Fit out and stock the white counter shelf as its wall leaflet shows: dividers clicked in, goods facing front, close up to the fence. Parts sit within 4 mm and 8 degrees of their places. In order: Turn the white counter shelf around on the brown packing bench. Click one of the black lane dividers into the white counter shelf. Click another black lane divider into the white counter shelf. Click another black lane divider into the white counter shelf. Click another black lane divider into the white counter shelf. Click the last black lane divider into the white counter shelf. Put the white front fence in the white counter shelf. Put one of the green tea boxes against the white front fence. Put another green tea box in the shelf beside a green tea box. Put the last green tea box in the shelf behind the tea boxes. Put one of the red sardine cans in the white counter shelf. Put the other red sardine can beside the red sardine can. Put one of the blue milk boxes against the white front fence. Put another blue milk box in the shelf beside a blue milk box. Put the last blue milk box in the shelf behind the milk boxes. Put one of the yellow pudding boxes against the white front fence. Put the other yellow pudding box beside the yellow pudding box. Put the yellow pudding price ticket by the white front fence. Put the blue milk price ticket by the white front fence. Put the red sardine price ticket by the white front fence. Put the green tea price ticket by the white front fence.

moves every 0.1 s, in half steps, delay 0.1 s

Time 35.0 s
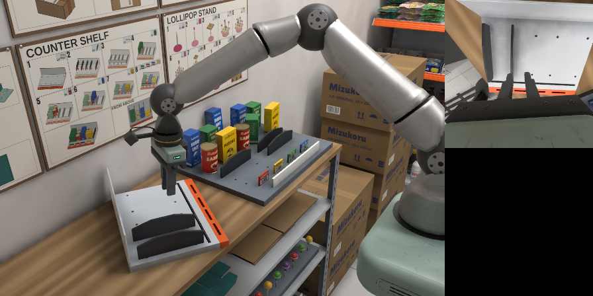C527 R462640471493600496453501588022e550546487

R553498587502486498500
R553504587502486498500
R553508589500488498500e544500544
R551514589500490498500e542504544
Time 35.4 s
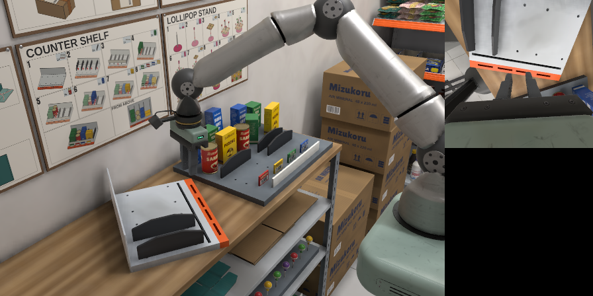C527 R475638493495600497441500581026e560542495

R553516589502490498500e540506538
R552516585502492498500e538506534
R551518587502492498500e536508534
R551520589502492498500e536512534
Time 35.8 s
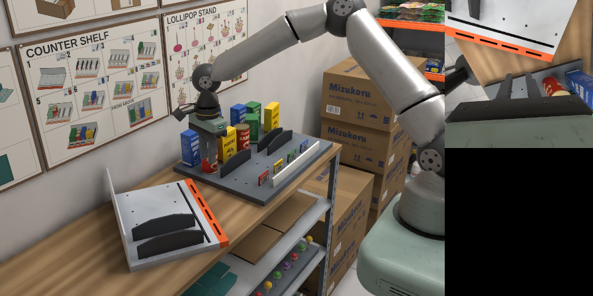C527 R485640510497600497436500577026e570544504

R551520587502490498500
R551520587502488498500
R551522587502486498500
R544522574502484498500
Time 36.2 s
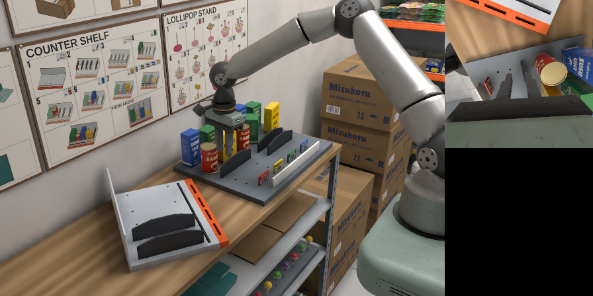C527 R498645532498600498430500571026e577547511

R533522554504482498500
R520516533504484498500
R507508514
hold
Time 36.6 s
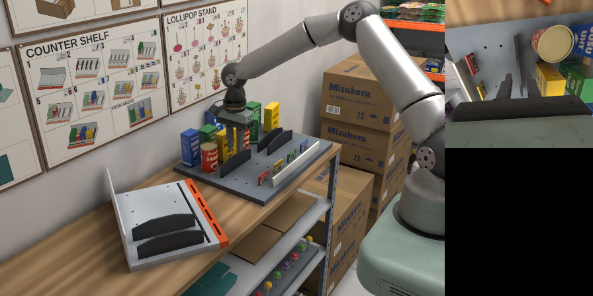C527 R505649544500600500422500563026e581550516

hold
hold
R500518498
R498534498
